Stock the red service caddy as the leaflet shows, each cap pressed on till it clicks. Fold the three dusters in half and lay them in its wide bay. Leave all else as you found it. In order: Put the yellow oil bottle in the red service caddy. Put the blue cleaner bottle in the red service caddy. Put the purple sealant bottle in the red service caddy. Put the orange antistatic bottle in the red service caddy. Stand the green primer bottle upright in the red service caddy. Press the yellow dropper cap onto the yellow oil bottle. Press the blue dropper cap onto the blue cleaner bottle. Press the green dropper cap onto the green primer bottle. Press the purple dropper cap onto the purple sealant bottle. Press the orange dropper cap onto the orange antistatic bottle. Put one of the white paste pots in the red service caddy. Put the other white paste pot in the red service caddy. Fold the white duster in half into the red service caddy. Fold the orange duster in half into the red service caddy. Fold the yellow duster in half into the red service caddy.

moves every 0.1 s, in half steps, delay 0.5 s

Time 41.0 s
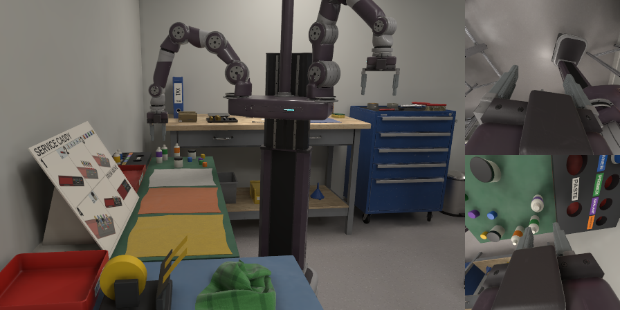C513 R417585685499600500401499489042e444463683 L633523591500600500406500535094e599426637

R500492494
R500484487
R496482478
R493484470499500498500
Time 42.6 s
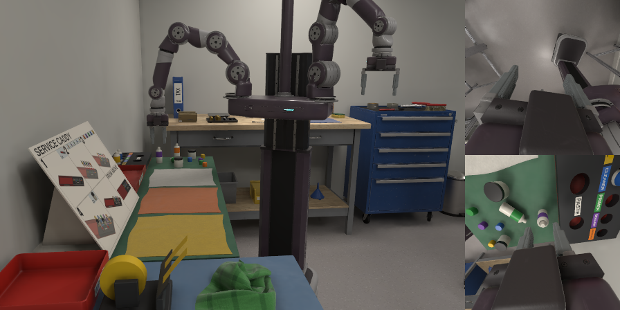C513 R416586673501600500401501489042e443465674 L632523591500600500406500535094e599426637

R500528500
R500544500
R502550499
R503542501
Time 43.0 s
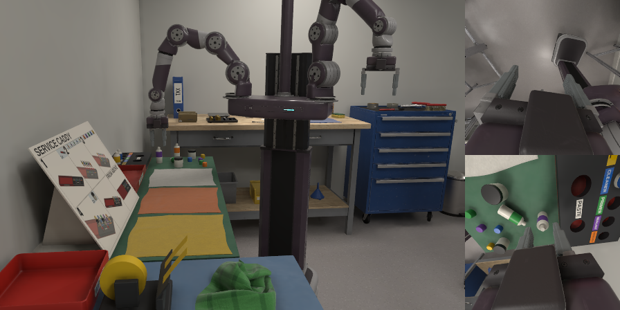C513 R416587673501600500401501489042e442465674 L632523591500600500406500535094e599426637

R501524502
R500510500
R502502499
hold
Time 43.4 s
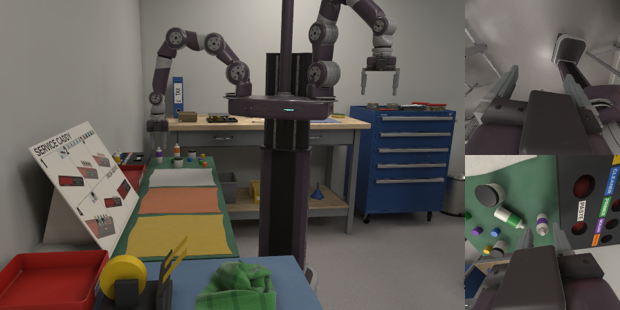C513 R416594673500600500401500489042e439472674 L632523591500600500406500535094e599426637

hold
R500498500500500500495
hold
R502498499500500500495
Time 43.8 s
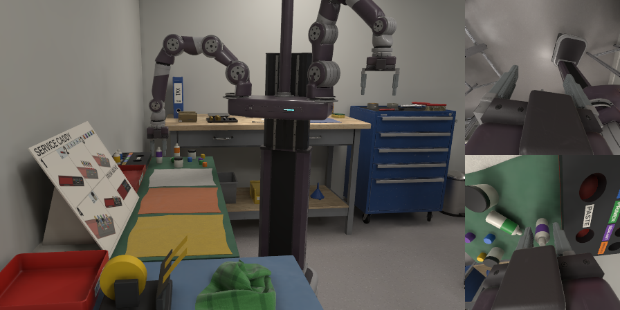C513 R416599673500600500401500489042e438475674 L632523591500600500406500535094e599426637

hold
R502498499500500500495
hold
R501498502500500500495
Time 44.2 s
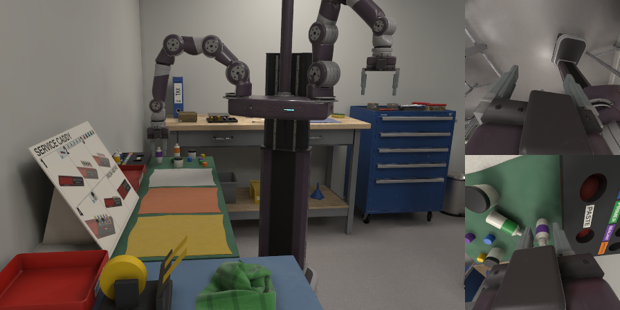C513 R416599673500600500401500489037e438475674 L632523591500600500406500535094e599426637

hold
hold
hold
R502484499501500502495
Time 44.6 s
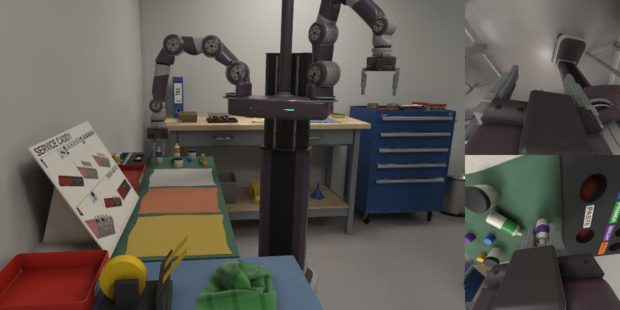C513 R416599673500600500401500489029e438475674 L632523591500600500406500535094e599426637

R502468499
R502450499
R502440499
R498438501
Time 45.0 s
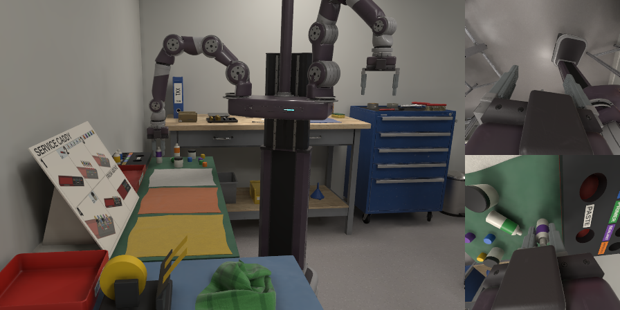C513 R416599673500600500401500489027e438475674 L632523591500600500406500535094e599426637

R490444502
R475460503
R458476503
R444488504
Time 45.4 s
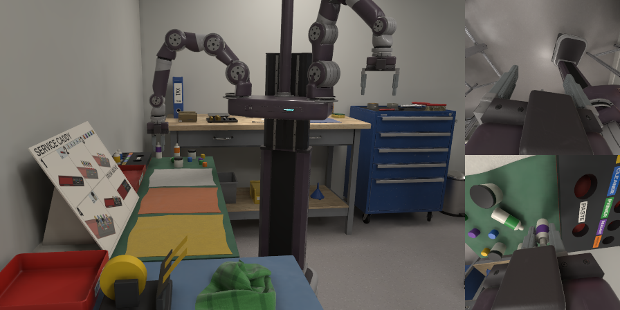C513 R416590673499600501401499489027e441467674 L632523591500600500406500535094e599426637

R436494504
R436498506
R436498506
R434498505
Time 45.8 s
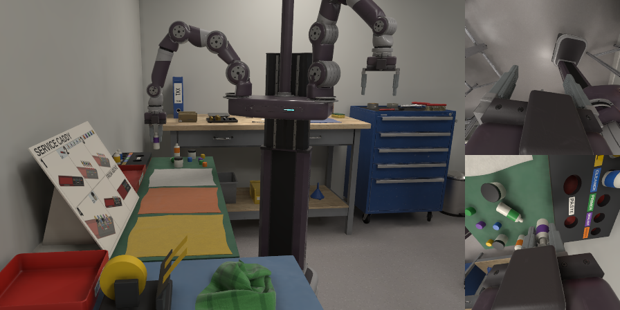C513 R411582673500600500401500489027e444462674 L633523591500600500406500535094e599426637

R434498505
R436498504
R436498504
R436498504
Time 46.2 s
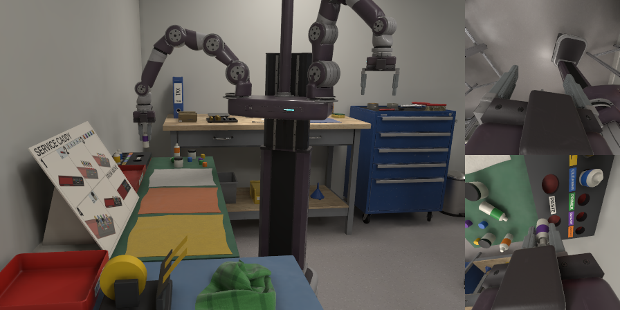C513 R397581674500600500401500489027e439467675 L632523591500600500406500535094e599426637

R440502505
R453516505
R471530502
R487530500
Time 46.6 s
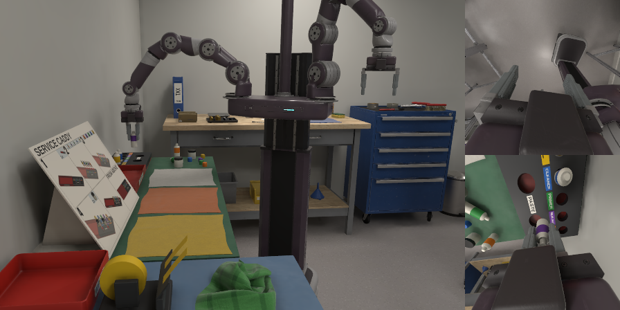C513 R383581675500600500401500489027e434476676 L632523591500600500406500535094e599426637

R498524501
R503512501
hold
hold
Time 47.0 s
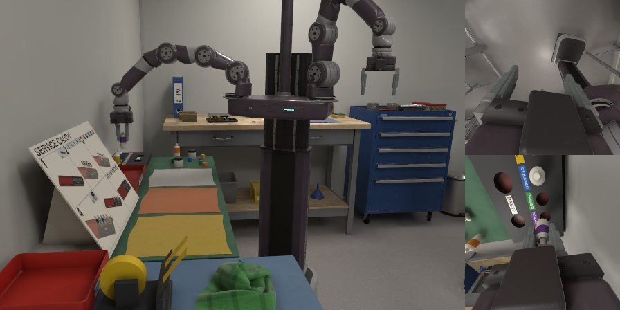C513 R373585676500600500401500489027e430486676 L632523591500600500406500535094e599426637

hold
hold
R501502502
R501504502497500499500
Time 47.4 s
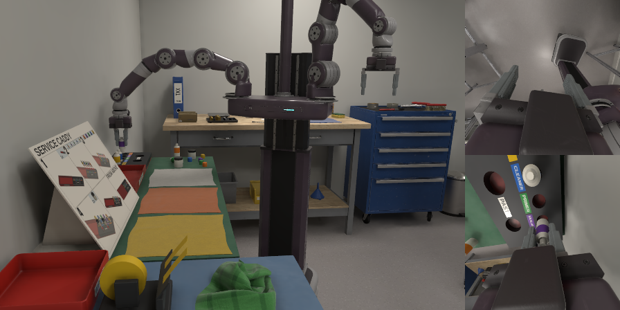C513 R373588676499600500401499489027e429489676 L632523591500600500406500535094e599426637

R501506504
R503508501
R502508499
R502508499
R502508499
R502508499
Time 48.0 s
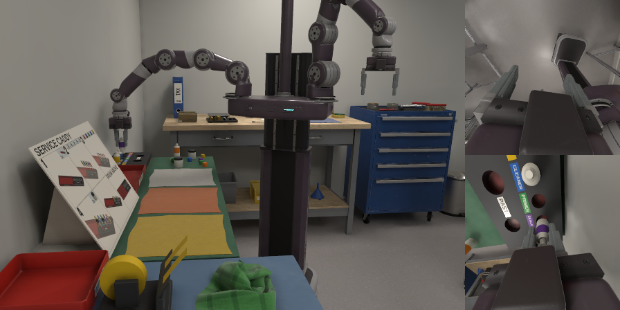C513 R372589677500600499401500489027e429491677 L632523591500600500406500535094e599426637

R502508499
R503508501
R503508501
R502508499
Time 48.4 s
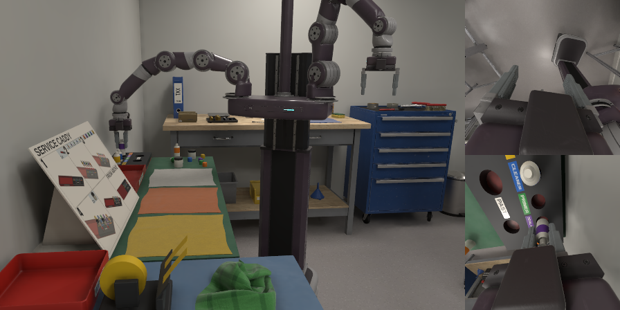C513 R372592677500600499401500489027e428493677 L632523591500600500406500535094e599426637

R502508499
R502508499
R503508501
R502508499
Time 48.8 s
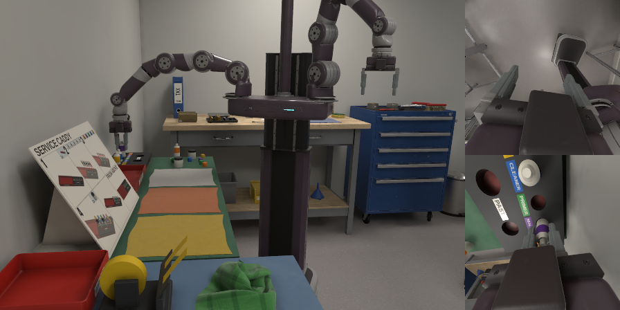C513 R372594677500600499401500489027e428495677 L632523591500600500406500535094e599426637

R502508499
R502508499
R503508501
R503506501
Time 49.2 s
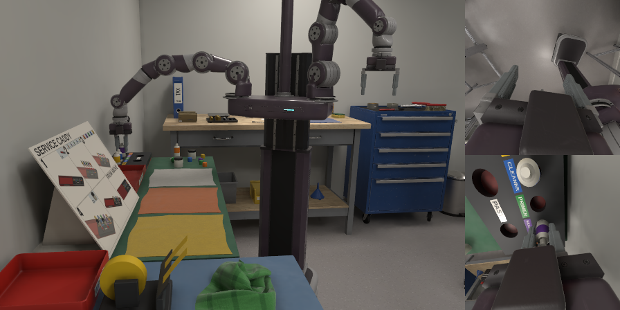C513 R372596677500600499401500489027e428497677 L632523591500600500406500535094e599426637

R502498499
hold
hold
hold
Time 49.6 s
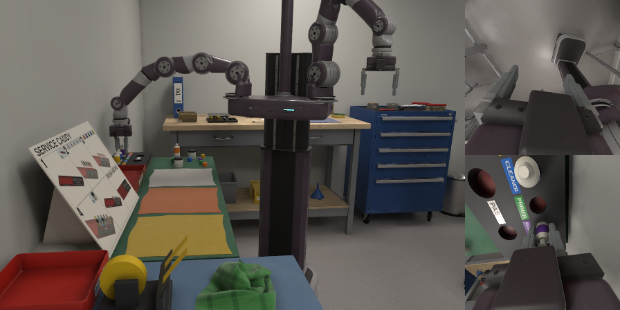C513 R372598677500600499401500489027e428498677 L632523591500600500406500535094e599426637

hold
hold
R501498502500500500515
hold
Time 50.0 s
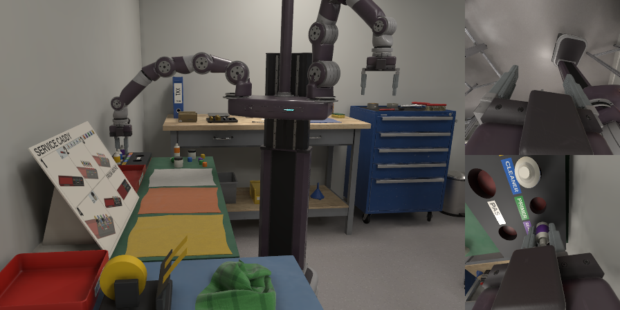C513 R372598677500600499401500489027e428498677 L632523591500600500406500535094e599426637

hold
R504486499
R504470499
R502452499
R503440501
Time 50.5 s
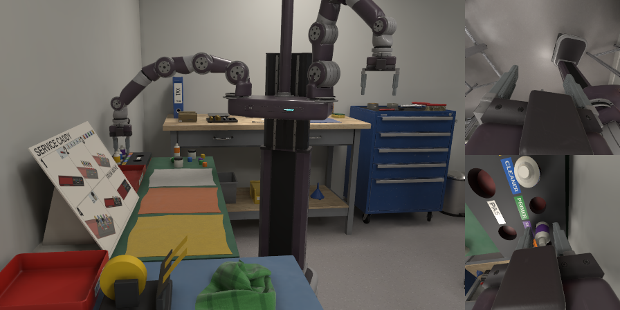C513 R372598677500600499401500489042e428499677 L632523591500600500406500535094e599426637

R503442501
R502458499
R502478499
hold
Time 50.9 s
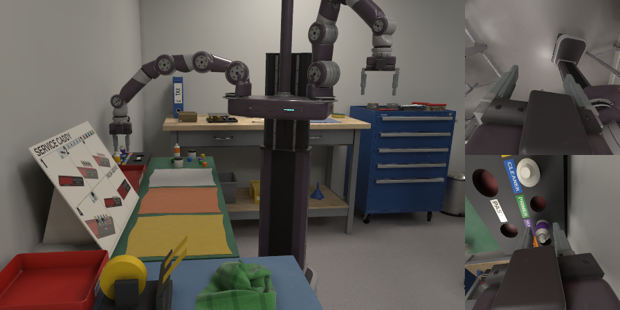C513 R372593677500600499401500489042e428494677 L632523591500600500406500535094e599426637

hold
hold
R512484504
R524470508503500501500
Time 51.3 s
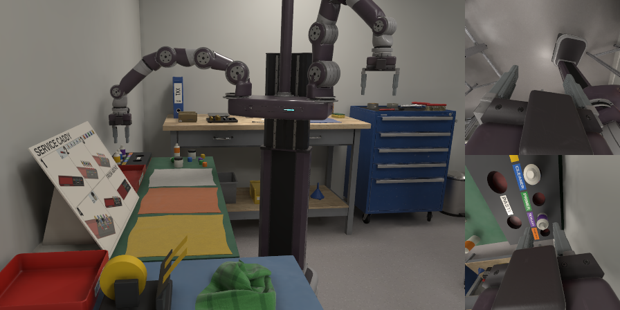C513 R372584677500600499401500489042e430487677 L632523591500600500406500535094e599426637

R539460513
R551462517
R563472520
R570486521
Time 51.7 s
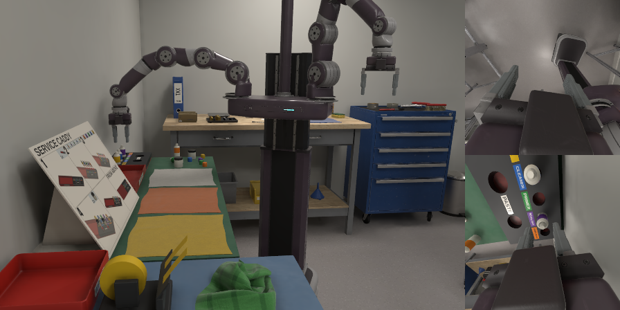C513 R373584677500600499401500489042e430486677 L632523591500600500406500535094e599426637

R574496522
R576498521
R576498521
R576498521
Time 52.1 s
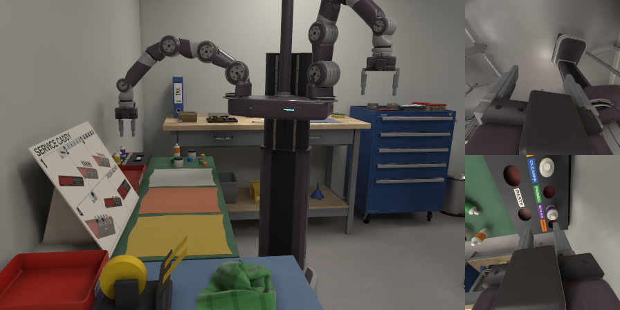C513 R382577680499600500401499489042e435473679 L632523591500600500406500535094e599426637

R574498522
R574498522
R574498522
R576500521
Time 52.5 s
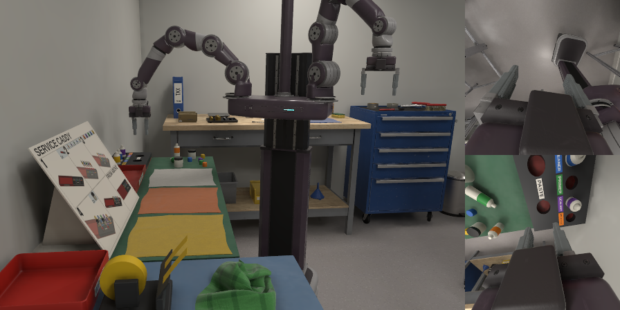C513 R397576685499600500401499489042e441464681 L632523591500600500406500535094e599426637

R573498520
R571498521
R571502519
R564510517
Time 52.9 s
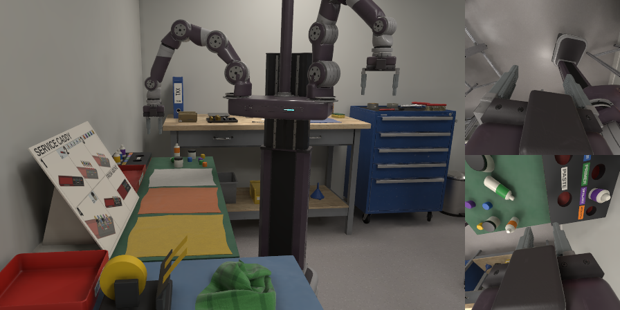C513 R413576689499600500401499489042e447458685 L632523591500600500406500535094e599426637

R543528512
R524546508
R510544503
R503530501
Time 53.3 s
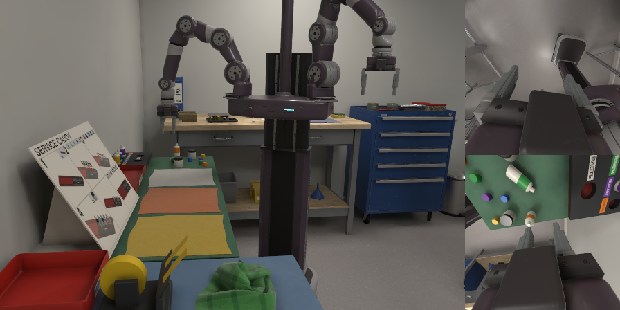C513 R428577694499600500401499489042e453454688 L632523591500600500406500535094e599426637

R499514498
hold
hold
R502498499
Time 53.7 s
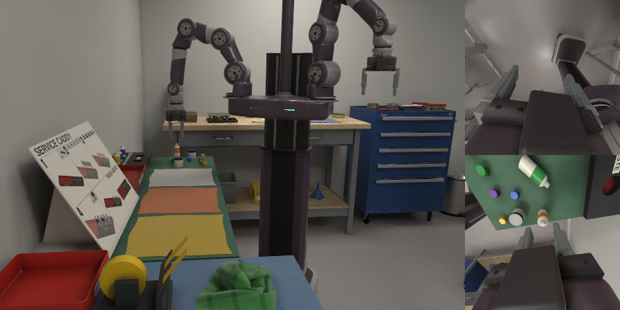C513 R434584696500600500401500489042e451459691 L633523591500600500406500535094e599426637

R502500499
R500508500
R499518503
R499530503498500501500
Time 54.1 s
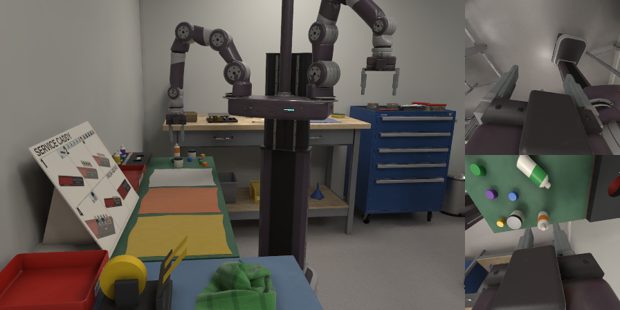C513 R434586695500600501401500489042e450461691 L632523591500600500406500535094e599426637

R498538501
R500540500
R499538498
R501530497
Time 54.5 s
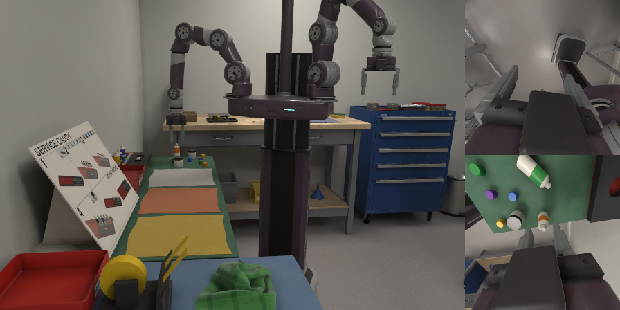C513 R434588696500600501401500489042e449463691 L632523591500600500406500535094e599426637

R500520500
hold
hold
hold
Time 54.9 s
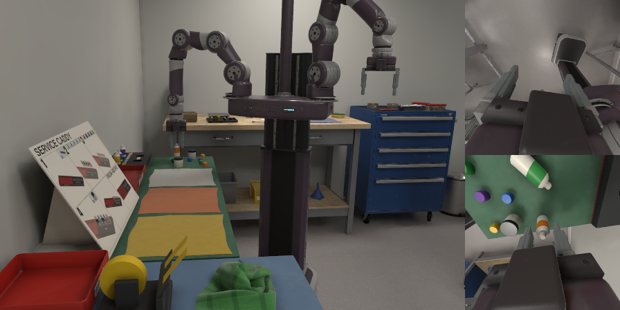C513 R433597696500600500401500489042e445470693 L632523591500600500406500535094e599426637

R501498497500500500495
hold
R502498499500500500495
hold
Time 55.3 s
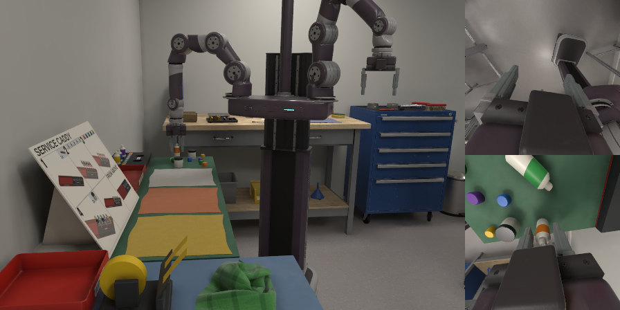C513 R433599696500600500401500489042e444473693 L632523591500600500406500535094e599426637

R502500499500502500495
hold
R500498500500500500495
R500498500
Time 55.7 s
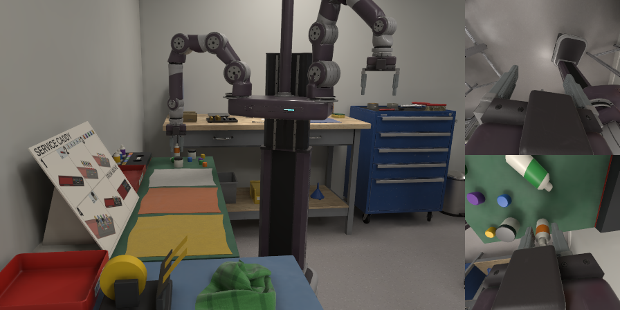C513 R433599696500600500401500489033e444473693 L632523591500600500406500535094e599426637

hold
hold
R502498499500500500495
hold
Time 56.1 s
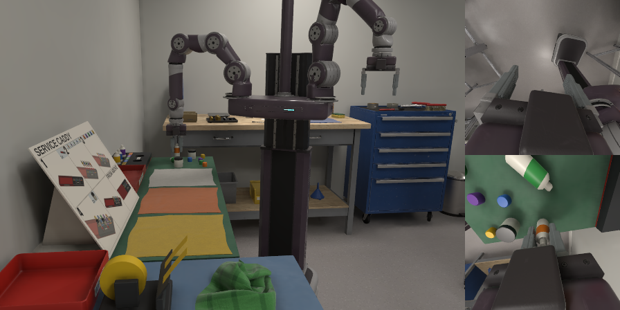C513 R433599696500600500401500489027e444473693 L632523591500600500406500535094e599426637

hold
R500482500e496482499 Le498500501
R500464500e497464499 Le500502500
R502446499e506448498 Le500504500
R502436499e511438496 Le498504501
R495434498e514440493 Le499504503
R486442497
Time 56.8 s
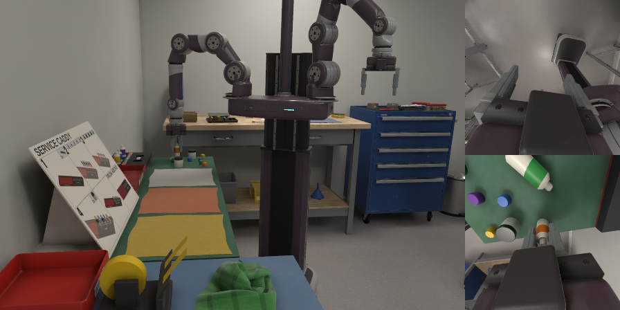C513 R433598696500600500401500489027e444472693 L632523591500600500406500535094e599426637

R471460496502498499500
R455474493
R440488492500500500500
R431496491
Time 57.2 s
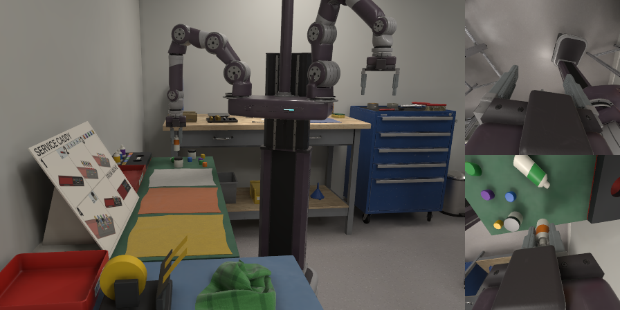C513 R433586696500600500401500489027e446460692 L632523591500600500406500535094e599426637

R431500491
R429498492
R429498492
R431498491
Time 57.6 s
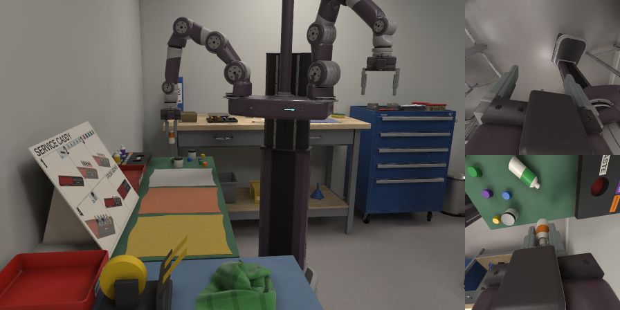C513 R424580695500600500401500489027e447457689 L633523591500600500406500535094e599426637

R430498489
R431498491
R429498492
R429498492
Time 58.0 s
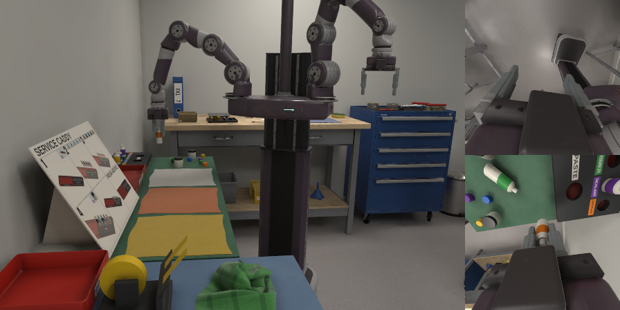C513 R409580693500600500401500489027e442461687 L632523591500600500406500535094e599426637

R431498491
R431498491
R431498491
R433502491
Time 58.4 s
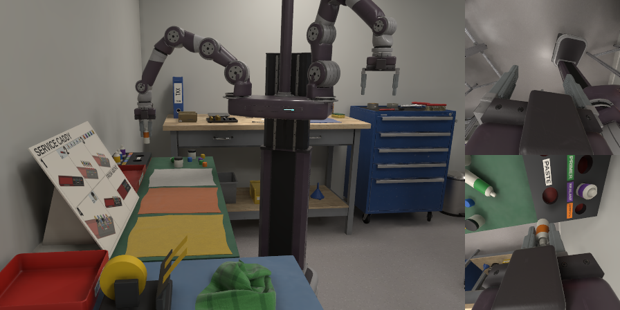C513 R394580691501600500401501489027e437468686 L632523591500600500406500535094e599426637

R450518493
R471534496
R487534498
R496526499
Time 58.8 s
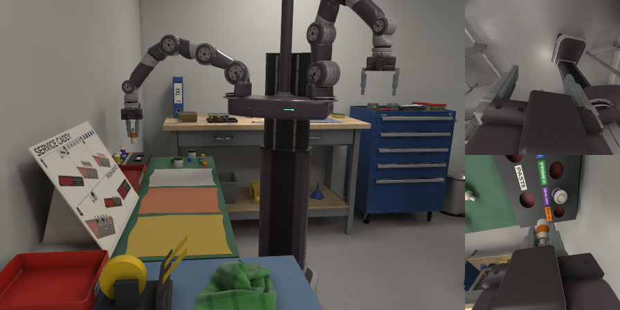C513 R379580690501600500401501489027e432478684 L632523591500600500406500535094e599426637

R503512501
R504504501
hold
hold
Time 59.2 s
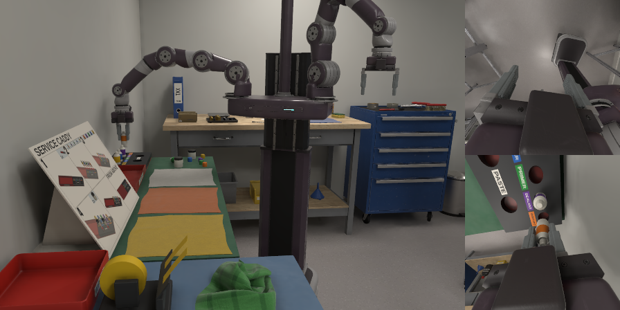C513 R371586689500600500401500489027e428489684 L632523591500600500406500535094e599426637

hold
R503500501
R501502502
R501506502
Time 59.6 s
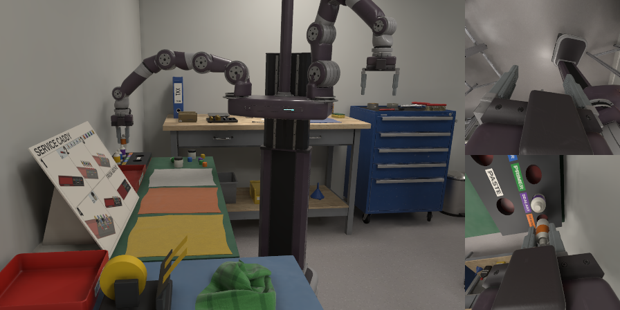C513 R371588689500600500401500489027e428490684 L632523591500600500406500535094e599426637

R503508501
R502508499
R502508499
R502508499
R502508499
R502510499
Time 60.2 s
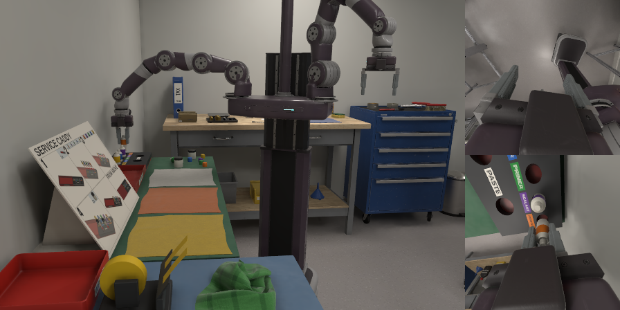C513 R371589689500600500401500489027e428492684 L632523591500600500406500535094e599426637

R502510499
R503508501
R503508501
R502508499
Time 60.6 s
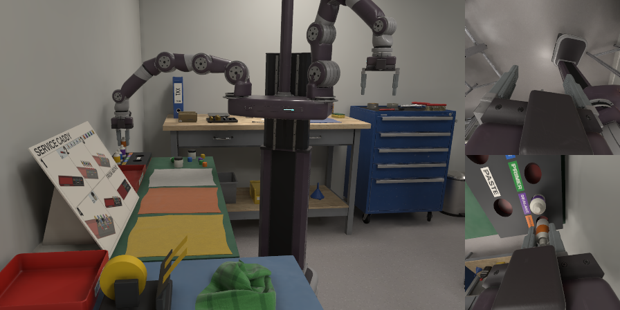C513 R371591689500600500401500489027e428494684 L632523591500600500406500535094e599426637

R502508499
R502508499
R500508500
R500508500
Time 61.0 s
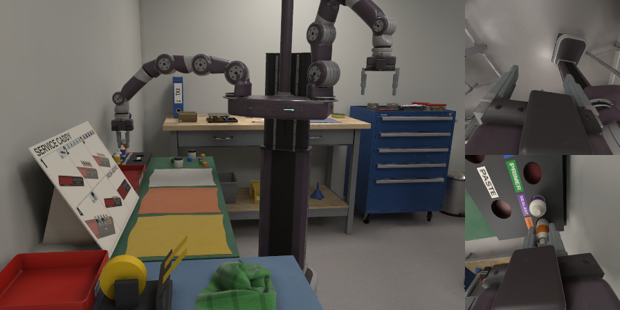C513 R371594689500600500401500489027e428496684 L632523591500600500406500535094e599426637

R503510501
R504510501
R502508499
R500506500
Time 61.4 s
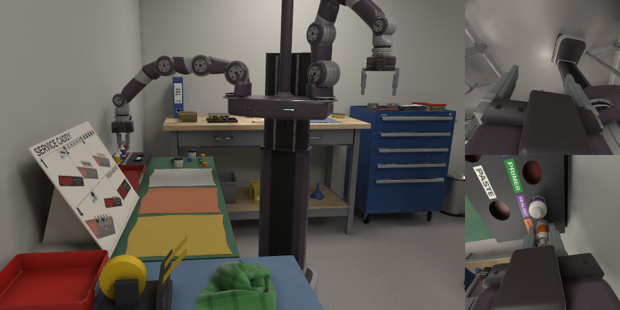C513 R371596689500600500401500489027e427498684 L632523591500600500406500535094e599426637

R502498499
hold
R500498500
hold
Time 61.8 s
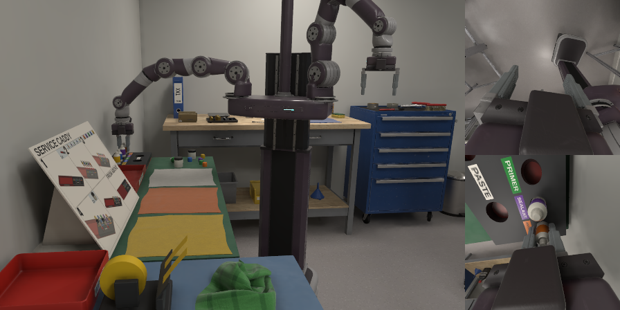C513 R371598689500600500401500489027e427500684 L632523591500600500406500535094e599426637

hold
hold
R500498500500500500515
hold
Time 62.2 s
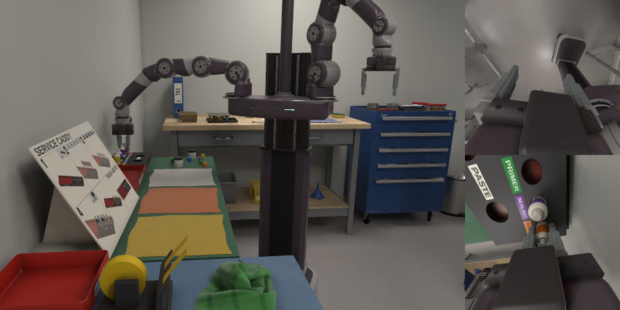C513 R371598689500600500401500489027e427500684 L632523591500600500406500535094e599426637

R502498499
hold
R504494499
R502480499
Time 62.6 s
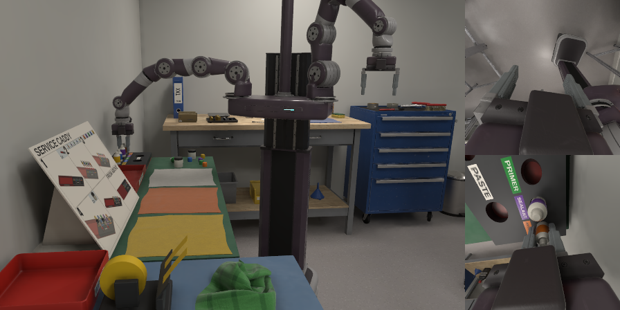C513 R371598689500600500401500489038e427500684 L632523591500600500406500535094e599426637

R502464499
R503446501
R503438501
R502448499
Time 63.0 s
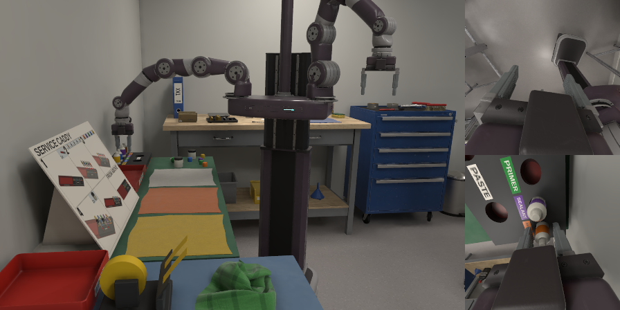C513 R371598689500600500401500489042e427500684 L632523591500600500406500535094e599426637

R502466499
R502484499
hold
hold
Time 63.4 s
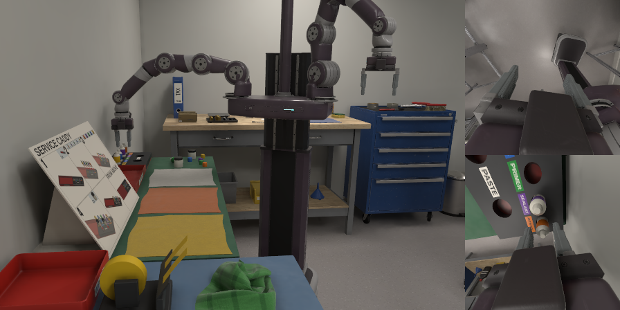C513 R371589689500600500401500489042e428491684 L632523591500600500406500535094e599426637

hold
hold
hold
hold
